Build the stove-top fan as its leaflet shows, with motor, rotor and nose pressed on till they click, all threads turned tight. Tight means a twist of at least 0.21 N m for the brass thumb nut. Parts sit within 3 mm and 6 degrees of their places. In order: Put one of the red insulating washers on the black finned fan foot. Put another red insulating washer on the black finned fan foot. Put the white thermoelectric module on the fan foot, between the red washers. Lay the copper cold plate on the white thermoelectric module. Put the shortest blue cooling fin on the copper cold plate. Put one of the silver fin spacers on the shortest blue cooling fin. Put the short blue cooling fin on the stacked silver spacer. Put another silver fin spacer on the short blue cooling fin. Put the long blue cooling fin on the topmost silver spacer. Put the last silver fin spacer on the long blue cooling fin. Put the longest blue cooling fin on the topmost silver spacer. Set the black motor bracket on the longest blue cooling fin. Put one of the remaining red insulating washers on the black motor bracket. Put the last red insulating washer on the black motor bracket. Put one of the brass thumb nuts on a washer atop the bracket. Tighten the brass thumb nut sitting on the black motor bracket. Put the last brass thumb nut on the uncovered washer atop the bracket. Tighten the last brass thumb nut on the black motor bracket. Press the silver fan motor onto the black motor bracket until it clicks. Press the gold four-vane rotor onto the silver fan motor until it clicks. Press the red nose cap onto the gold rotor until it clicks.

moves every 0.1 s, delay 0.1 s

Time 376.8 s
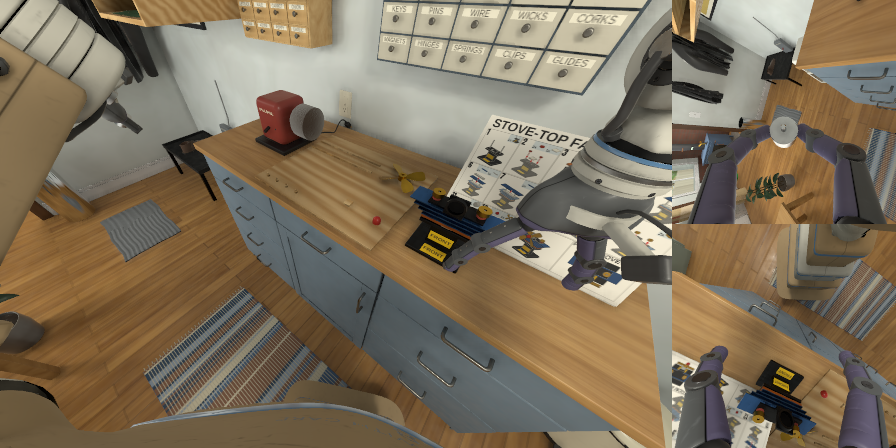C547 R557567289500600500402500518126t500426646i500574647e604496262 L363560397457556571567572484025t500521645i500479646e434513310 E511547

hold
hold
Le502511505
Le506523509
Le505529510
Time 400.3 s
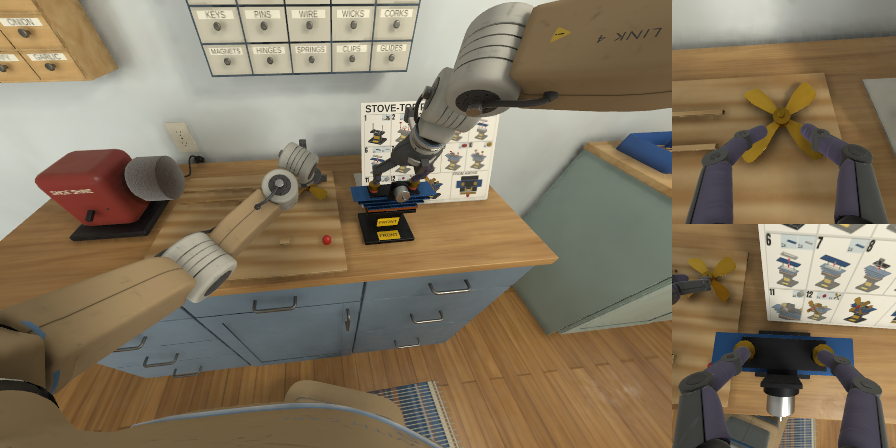C547 R535581360492587548599501513079t500452646i500548647e571506282 L476609396494571570600500509036t500527646i500474646e441586302 E511547

L496518518501499500500t500501501i500498501
L498518514500499500500t500504501
L499516508
L500511504t500501500i500498500
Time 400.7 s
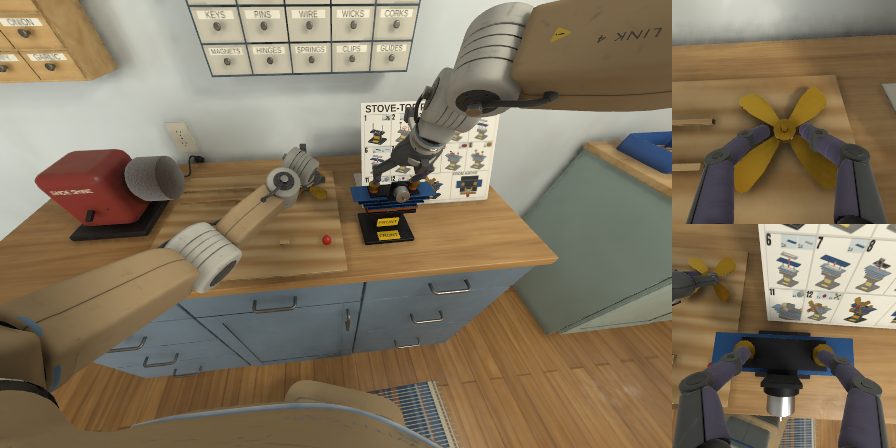C547 R535581360492588548599501513079t500452646i500548647e571506282 L475616403493571570599500510035t500527646i500475647e444582304 E511547

L500508502
Ri500514499
hold
hold
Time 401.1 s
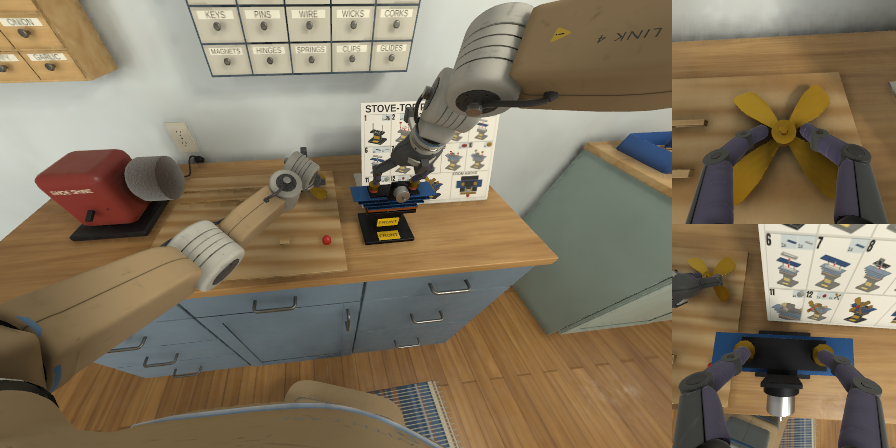C547 R535581360492588548599501513079t500452646i500548647e571506282 L475618404493571570599500510037t500527646i500474647e445581304 E511547

Ri500514498
Rt500493499
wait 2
Rt500492500
Ri500513499 Lt500495500i500505500
Rt500492501
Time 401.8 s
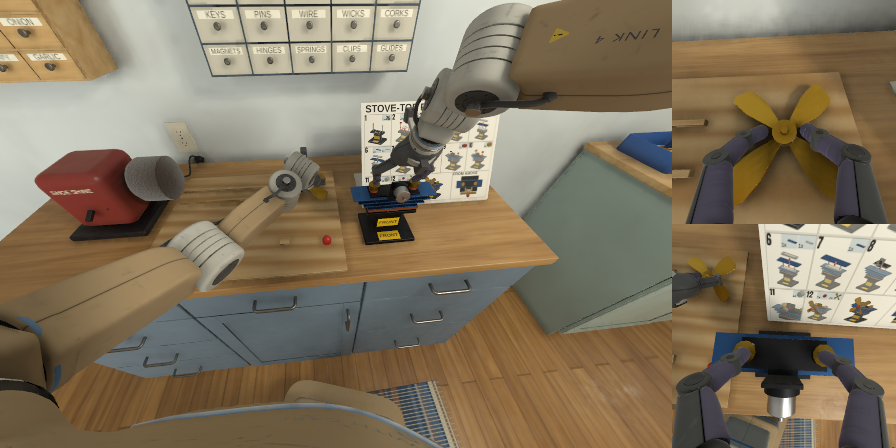C547 R535581360493588548599501513079t500452645i500548646e571506282 L475618404493571570599500510036t500527646i500474647e445581304 E511547

Lt500495500i500505500
Ri500513500 Lt500495500i500505500
Lt500495500i500505500
Lt500500499i500502500
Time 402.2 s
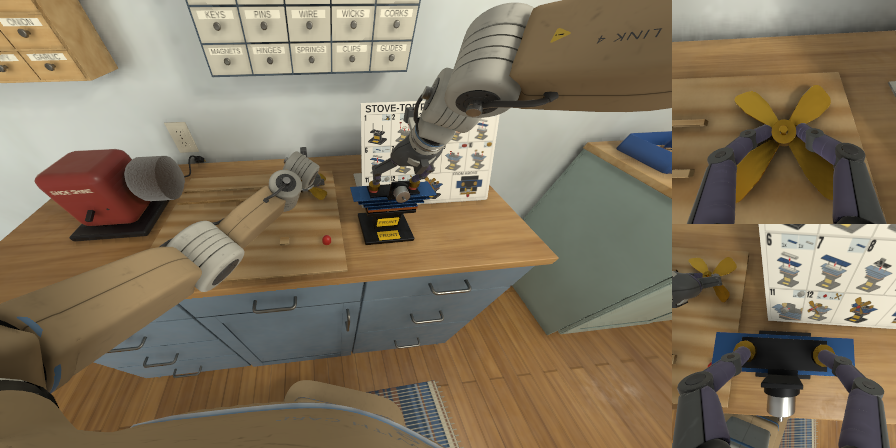C547 R535581360492587548599502513079t500452646i500548646e571506282 L475618404493571570599500510025t500521646i500479647e445581304 E511547

Lt500489496i500516494
Lt500478490i500531484
Lt500470485i500541475
Lt500474487i500537479
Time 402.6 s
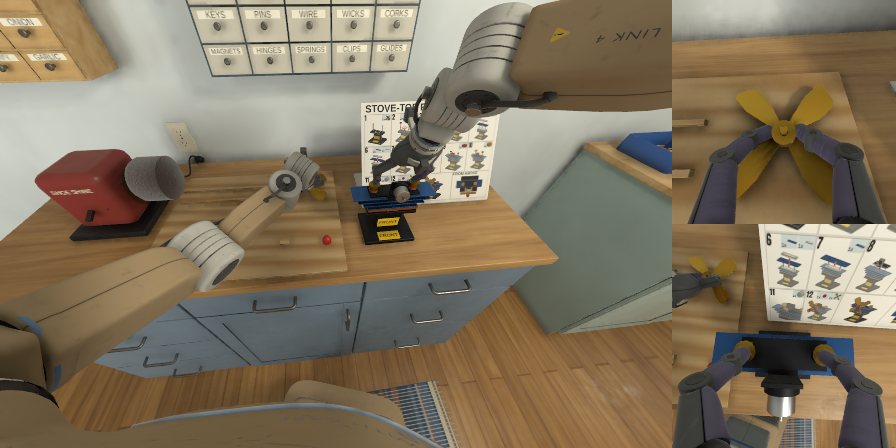C547 R535581360493588548599501513079t500452646i500548647e571506282 L475618404493571570599500510021t500519645i500481646e445581304 E511547

Lt500480491i500529486
Rt500492501 Lt500486495i500521492
L500500499t500488496i500519493
L500496499
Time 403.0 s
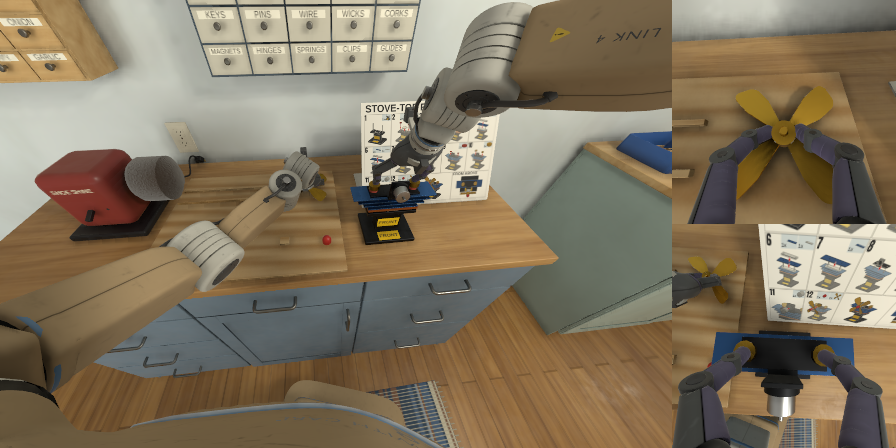C547 R535581360492588548599501513079t500452646i500548647e571506282 L475618404493571570599500510021t500519645i500481646e445581304 E511547

L500490499t500487495
Rt500492500 L500484499499501502500
L500478498498502505500
L499463495496505510500t500484494i500524490
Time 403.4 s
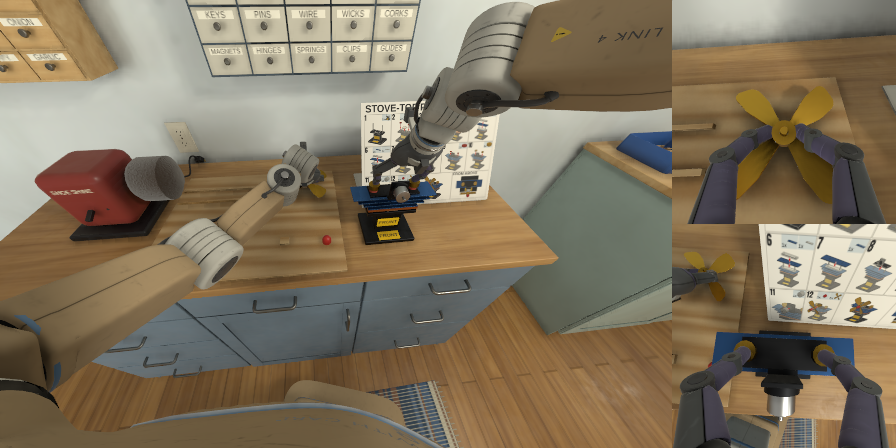C547 R535581360492587548599502513079t500452646i500548647e571506282 L475613404492571570600502509022t500519646i500481646e445580305 E511547

Ri500513499 L497452490494509515500t500481492i500528487
L492458480499515515500t500478490i500531484
L487471470506520513500t500474488i500536481
L482487464513522511500t500472486i500539477
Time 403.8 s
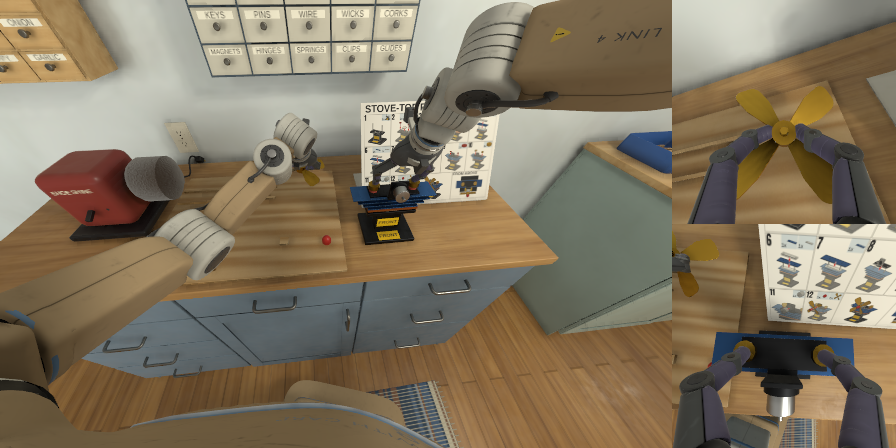C547 R535581360492587548599502513079t500452646i500548647e570506282 L472595398490571570597522491021t500519645i500481646e441577307 E511547

L480502461518523509500i500540477
L484510458521523508500e431533460
Rt500492500 L492511457522522508500
Rt500492499 L503511458521521508500e426481482
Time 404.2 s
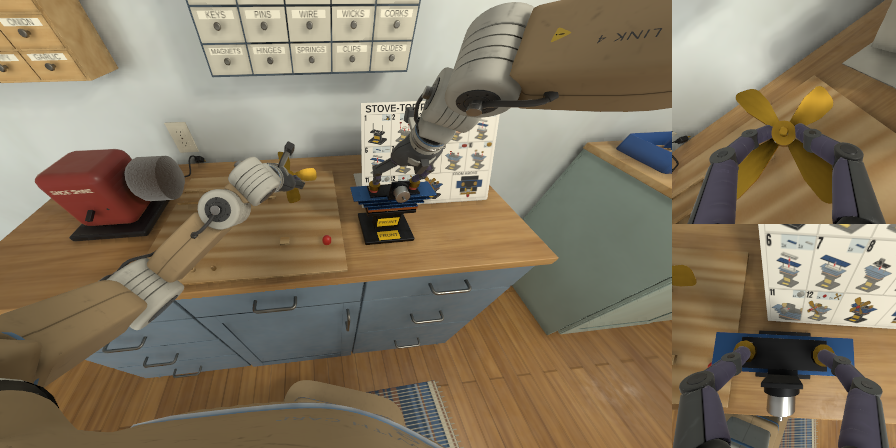C547 R535581360492587548599502513080t500452646i500548647e571506282 L466594381508548587586541469020t500518645i500481646e417594294 E511547

L509511460518519508500e455482489
L514510461517516509500
Ri500512499 L524506459518516511500
Rt500494500 L535501458518516512500
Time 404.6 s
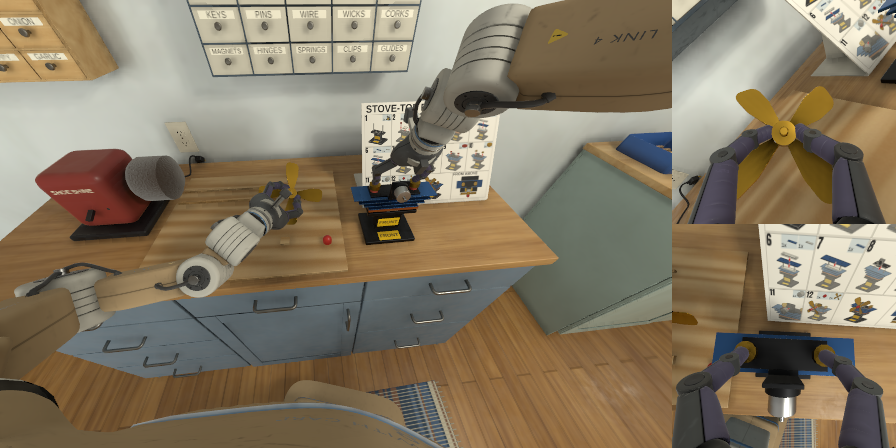C547 R536581361493587548599501513082t500450645i500549647e571506282 L471597364528526592570561461020t500518645i500482646e395589288 E511547

Rt500495500i500512499 L546497458516515513500
L553494462514514513500
Ri500511499 L558492466511513512500i500539478e540520499
Rt500496501 L560491470509512511500t500475488i500536481e545514503
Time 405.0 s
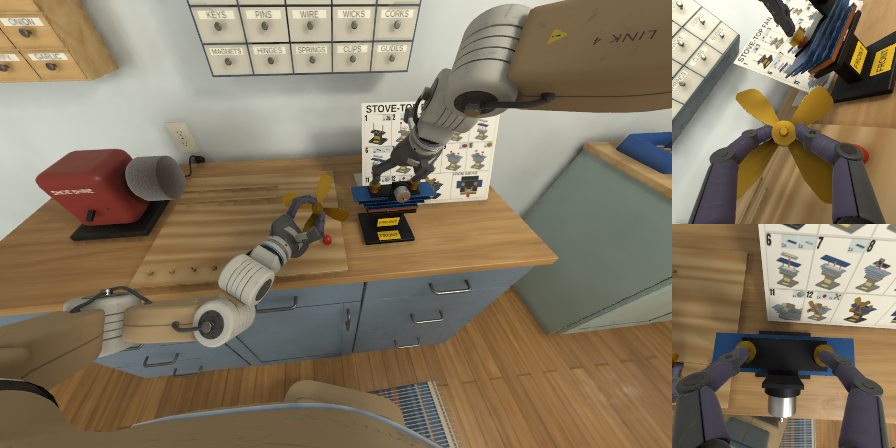C547 R536581361493587548599501513082t500450645i500549647e571506282 L491595348545513588547580464020t500518645i500482646e405598283 E511547

L561489474507511511500t500478490i500532484e548509506
Rt500497501 L561488476505511510500t500484494i500524490e549504507
L562488477505511510500t500482492i500526488e548500508
Rt500498500 L563487479508511511500t500479491i500530485e550495508
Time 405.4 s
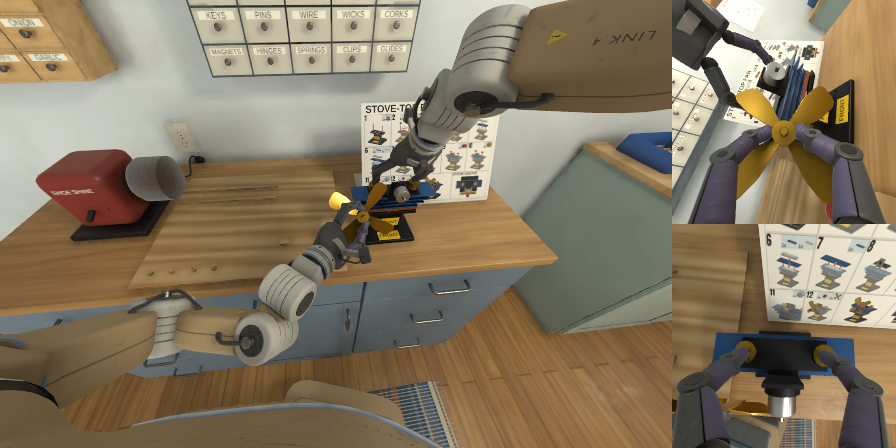C547 R535581361493587548599501513082t500450646i500549646e571507282 L518590337557513581528590466021t500519646i500481646e425603285 E511547

Ri500510499 L561488483514509512500t500476489i500534482e548492506
Rt500498501 L555490487518506513500t500473487i500538479e545490503
Rt500499501 L538493494521501513500t500472486i500540477e535490501
Ri500510500 L520497501520498510500e522492501
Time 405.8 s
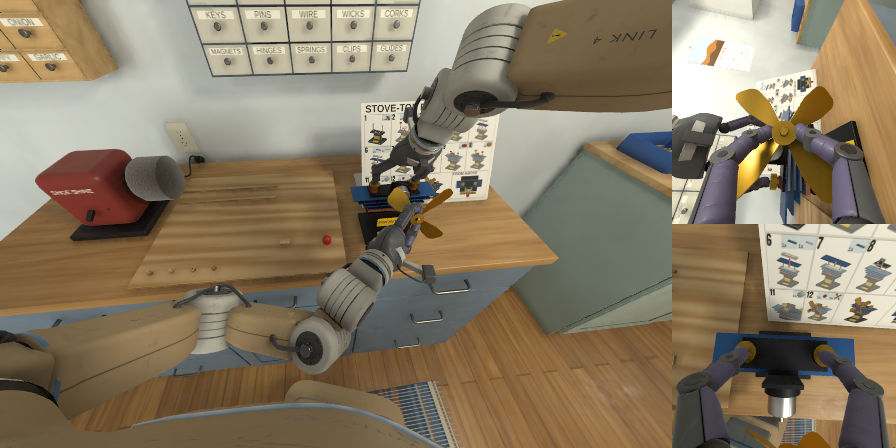C547 R535581361493587548599501513082t500450646i500549646e570506282 L541585331564508577510598481020t500519645i500481646e446601286 E511547

Rt500500501i500510500 L507500505512498506500i500539478
L501501506504499502500t500478490i500531484
L499501504t500484494i500523491
Rt500500501i500509500 Lt500487495i500519493
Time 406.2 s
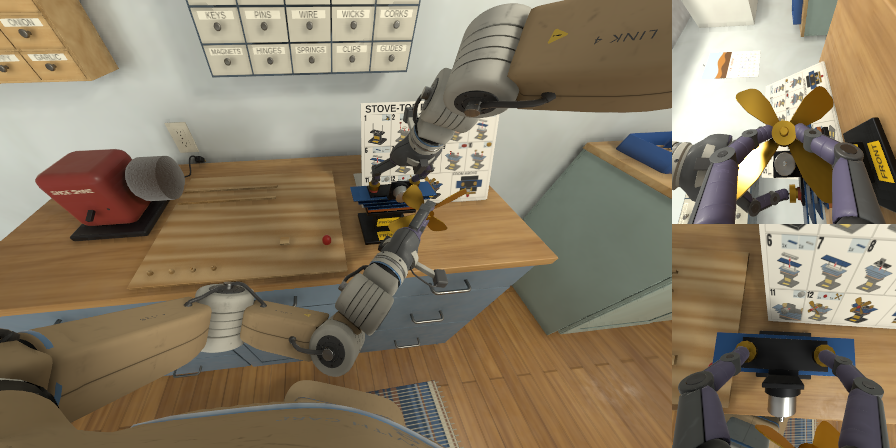C547 R535581361492587548599502513082t500451646i500549646e570506282 L546583332561500579500600500021t500519645i500481646e452599286 E511547

hold
Rt500501500i500508500
hold
hold
hold
